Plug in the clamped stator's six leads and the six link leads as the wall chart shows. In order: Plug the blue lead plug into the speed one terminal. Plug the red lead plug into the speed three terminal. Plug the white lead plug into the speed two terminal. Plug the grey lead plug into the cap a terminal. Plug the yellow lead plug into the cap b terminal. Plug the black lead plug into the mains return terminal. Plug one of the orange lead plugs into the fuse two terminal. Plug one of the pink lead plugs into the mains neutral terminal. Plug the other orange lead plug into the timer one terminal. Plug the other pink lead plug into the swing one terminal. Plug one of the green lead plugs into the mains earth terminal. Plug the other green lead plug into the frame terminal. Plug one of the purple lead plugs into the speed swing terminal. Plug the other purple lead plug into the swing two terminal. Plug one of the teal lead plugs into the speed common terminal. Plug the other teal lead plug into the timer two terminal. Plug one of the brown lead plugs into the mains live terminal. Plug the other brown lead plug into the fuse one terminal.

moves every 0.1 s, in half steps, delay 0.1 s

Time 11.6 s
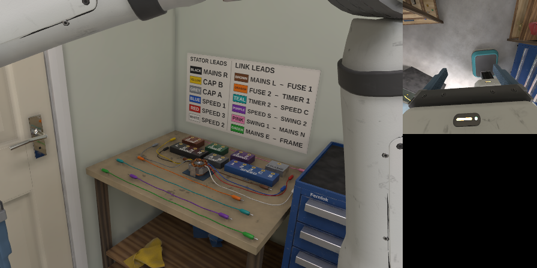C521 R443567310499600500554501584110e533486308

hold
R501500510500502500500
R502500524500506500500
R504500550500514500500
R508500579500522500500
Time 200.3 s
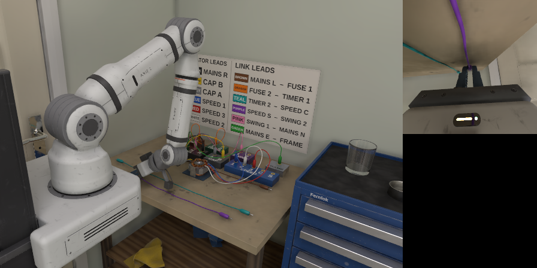C521 R447643521434558547442500419011e492516500

R528416500484504487500
R544412502479506484500
R559414503477508480500
R572422505477508480500
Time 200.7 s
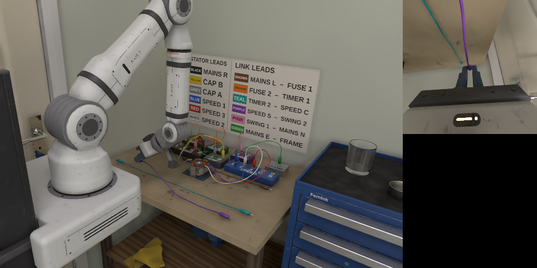C521 R453626521441568543439496421011e482494489

R583432505476508482500
R590440506476508482500
R598448507475508480500
R602456506475510480500
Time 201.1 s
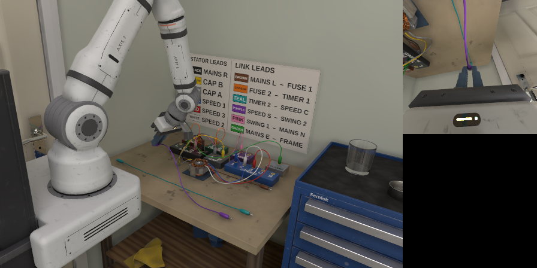C521 R468612522452580535434493425011e471479474

R606464505475510480500
R609472505477508480500
R610478506477508480500
R610484506475508480500
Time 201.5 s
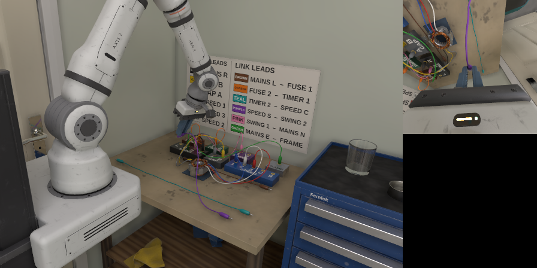C521 R493602523468592521428490432011e470476470

R610490506475508480500
R613494506475508480500
R613500506477508480500
R613506506477508480500
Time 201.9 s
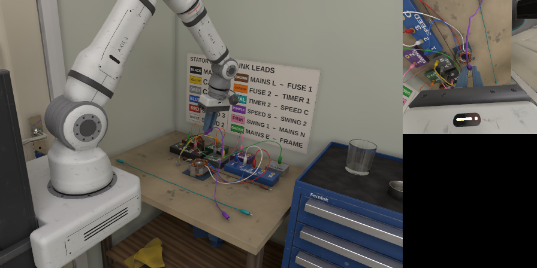C521 R517599524482598505422489438011e476481474

R612514505475508480500
R610520506475508480500
R609526505477508480500
R606532505477508480500
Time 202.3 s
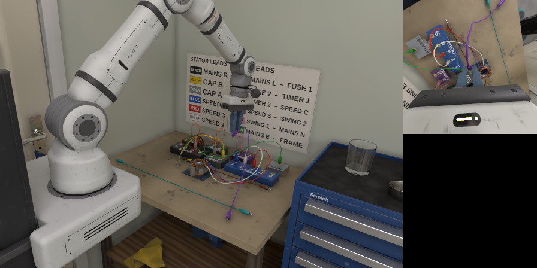C521 R541601525496599488417490445011e486491481

R603542505475508480500
R598554505475508480500
R585568503476506482500
R571574500477506480500
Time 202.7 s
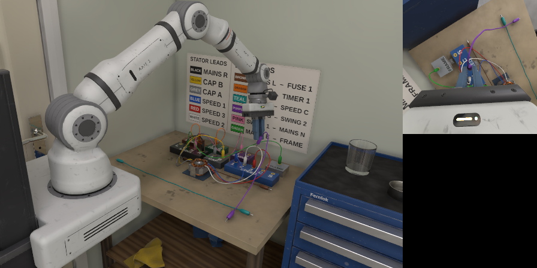C521 R563609526508595471412493453011e497509490

R547572499477506480500
R527566499476506482500
R511548497480506486500
R503530497487504490500
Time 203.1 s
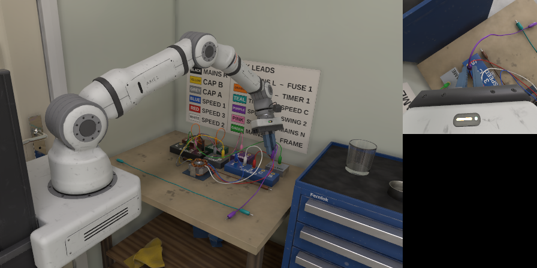C521 R575623526519587455409498458011e503529498

R500512497
R499504499499500499500
hold
hold
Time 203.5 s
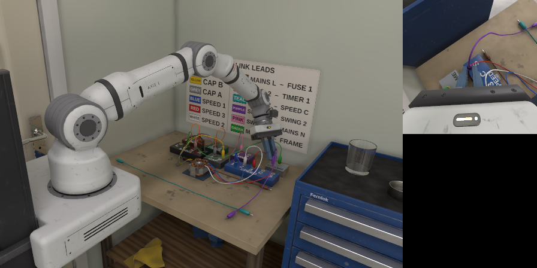C521 R575627526522583449408500460011e503534500

hold
R499500499
hold
R500506500499502499500
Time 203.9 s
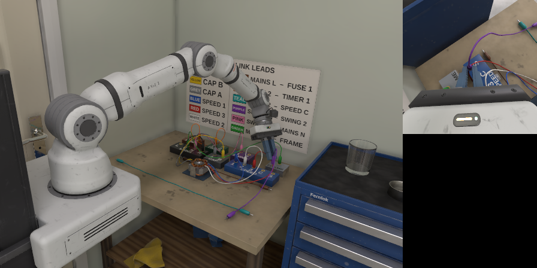C521 R575627526522583449408500460011e503534500

R501516499496502496500
R501522499494502494500
R501520499
R501514496
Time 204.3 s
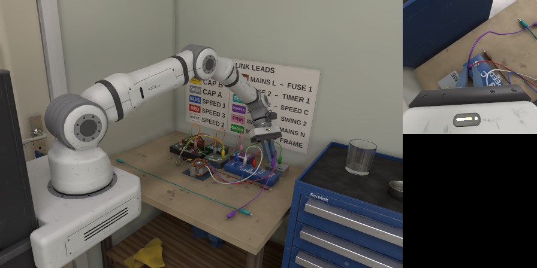C521 R576630526524581447408501461011e503537501

R503510494500500500500
R503510492
R503508492
R503508494
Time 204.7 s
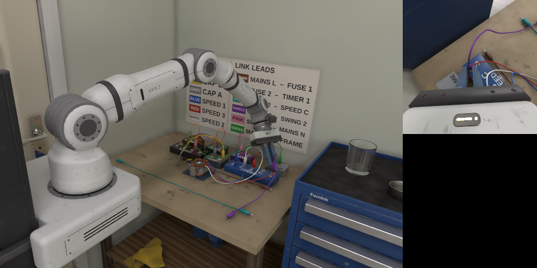C521 R576632525524581447408502461011e503539501

R500510497
R501518499
R499524499
R499526499
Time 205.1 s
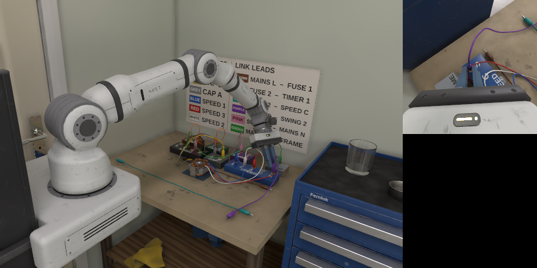C521 R576634524524581446408502461011e504540501

R499530499
R500532500
hold
R499520499
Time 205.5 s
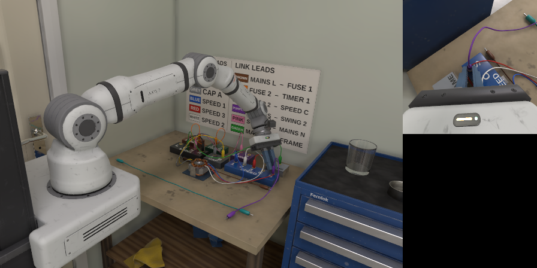C521 R576636524525580446408502461011e504543502

R499510499
R500504497
R500500497
R499498499
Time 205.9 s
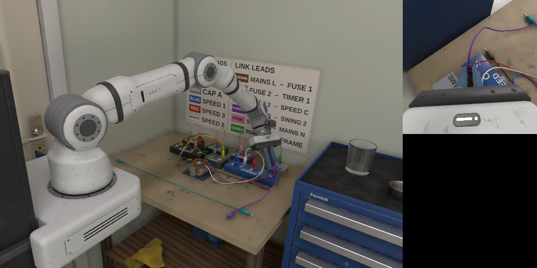C521 R576636524524581446408502461011e504542502

hold
hold
hold
R499498499499500501512
hold
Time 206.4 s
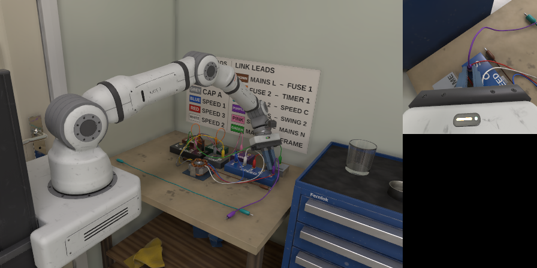C521 R576636524524581447408502461011e504541501

hold
hold
R497492506
R493478516
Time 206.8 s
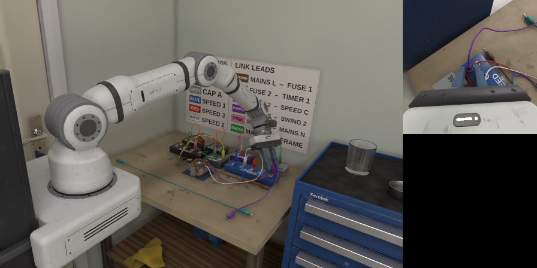C521 R576636524524581446408501461023e504542501

R487460530
R481442544
R483438542501498501500
R487446524503494506500
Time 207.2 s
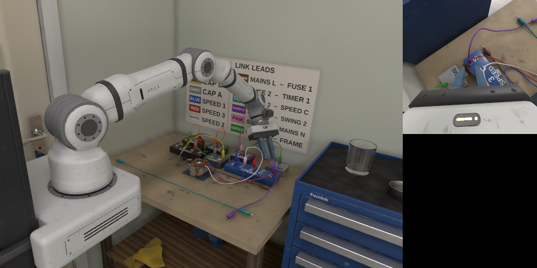C521 R573626532524581446408501461023e501539503

R493450507504488516500
R494444503506482523500
R492440500507480527500
R490438493507478530500
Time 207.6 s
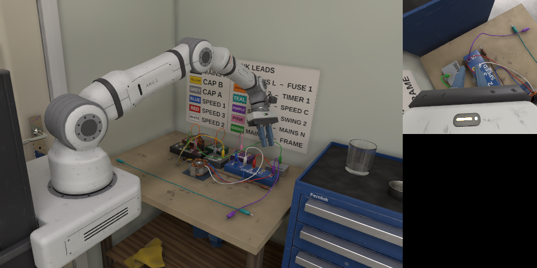C521 R572615534519585451413492451023e500531502

R489440486508476531500
R489442480508476531500
R487444473507478530500
R487448467507478530500
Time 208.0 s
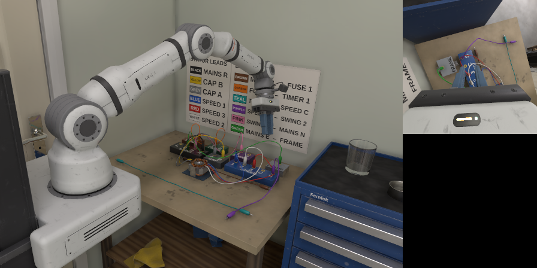C521 R569602530507591459427477436023e500521496

R486454460507476530500
R483462452508476528500
R483468446508476528500
R485476442507478530500
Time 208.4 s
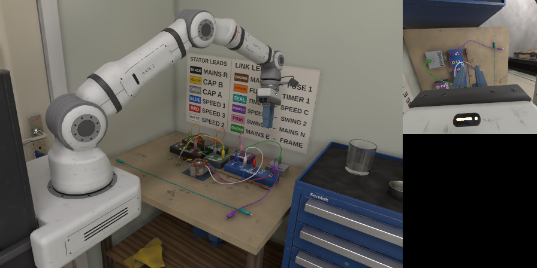C521 R566593521495593465445468423023e500512489

R485486439507478530500
R485494439507476530500
R483502438507476530500
R482510439507476530500
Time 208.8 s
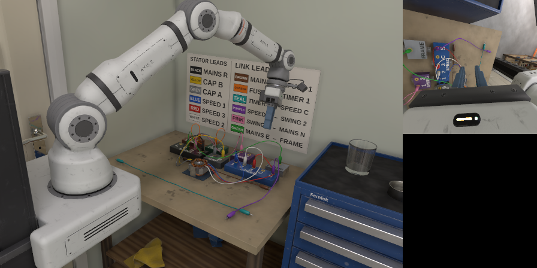C521 R562591509480592467467463413023e501506481

R483518441507476530500
R485524442507478530500
R485530445507478530500
R486536449507476530500
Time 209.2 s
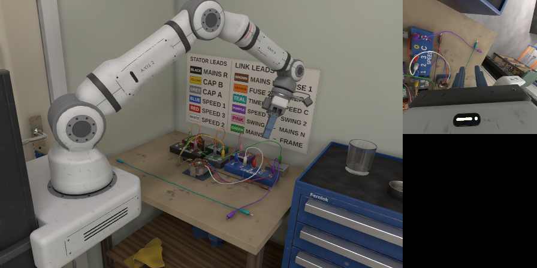C521 R559594497468589468488463408023e504505475

R485540453507476530500
R486544458507476530500
R487548462508476528500
R489550466508476528500
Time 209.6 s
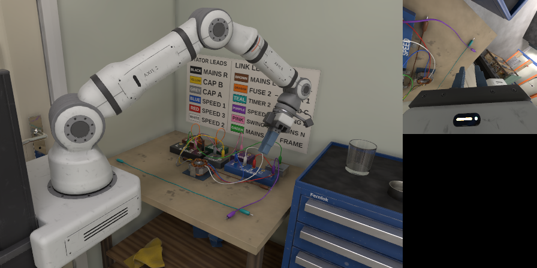C521 R556603487455583466513468406023e510510472

R487552470507476530500
R489556475506476528500
R490558479506478528500
R492556483508478528500
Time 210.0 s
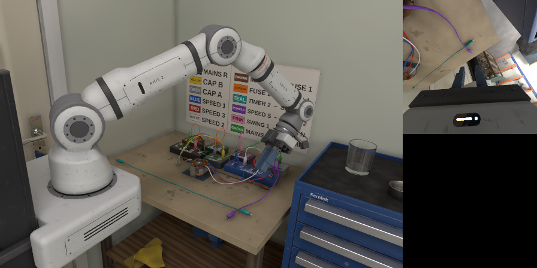C521 R554616480444573460538480410023e516520472

R492550486508476528500
R493542490508476528500
R494530494506480525500
R497520497504484518500
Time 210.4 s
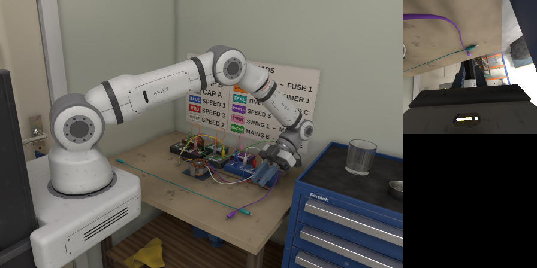C521 R552626478437562454555495417023e520534474

R497510497503490511500
hold
hold
hold
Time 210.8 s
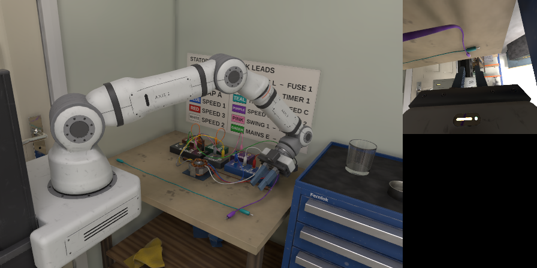C521 R552628477435558451560501420023e521539475

R489504491501496496500
R475508483503492494500
R459514473504490496500
R449522466504490496500
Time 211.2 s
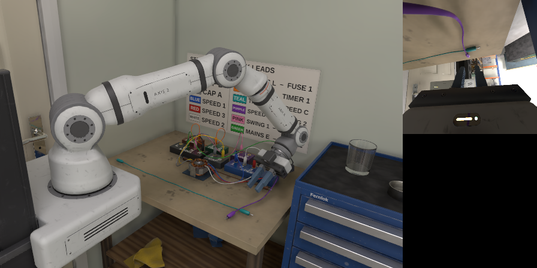C521 R548629475438561450563500423023e520535475

R446530463504490496500
R449534466504490496500
R456538470503490494500
R465542476503490494500
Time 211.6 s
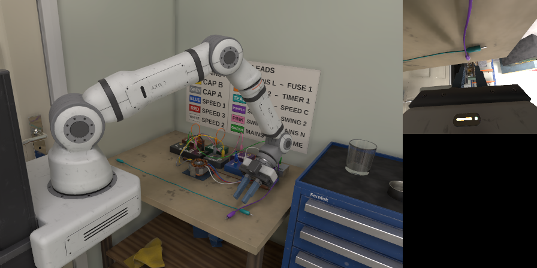C521 R537636467444564447569500428023e518527474

R476540484503494497500
R487534490
R494524494
R497516497
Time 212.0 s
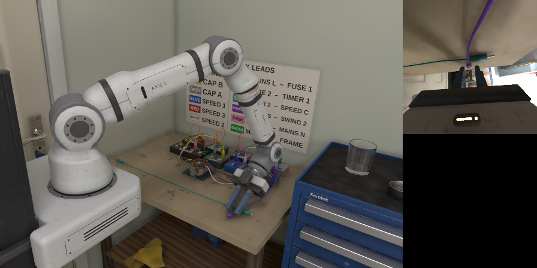C521 R533644464447566446572500430023e518528475

hold
hold
R500500500500500500477
hold
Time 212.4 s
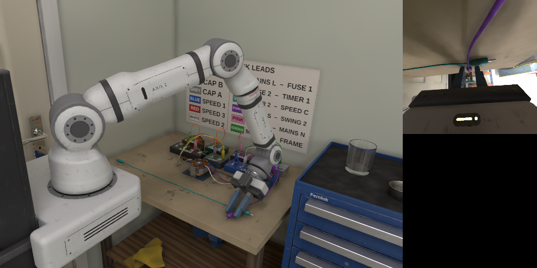C521 R533645464447566446572500430023e518529475

hold
hold
hold
hold
hold
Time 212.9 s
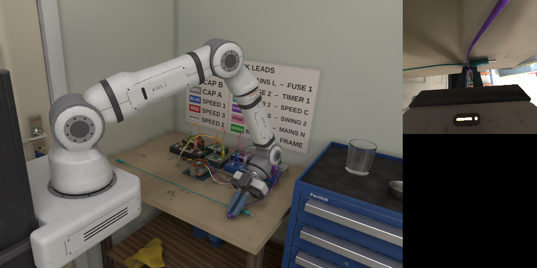C521 R533646464447566446572500430011e518529475

hold
R500488500
R499472501501500499500
R500450506506498497500
R504432513511494494500
